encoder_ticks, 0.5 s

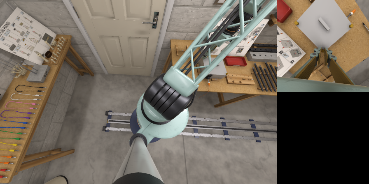R joints 89 44 116 0 20 -81, 37 -687 920, 0 0 -100, 15 99 0, 12. Torso joints 224. Base. Head -45 69. Camera 20 170 1627, 26 -26 -93, -71 -71 0
3065,2553,3366,2046,2276,1131,12,224,0,0,2048,1535,2829

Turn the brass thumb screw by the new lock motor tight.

3066,2551,3370,2050,2267,1657,0,224,0,0,2048,1535,2829
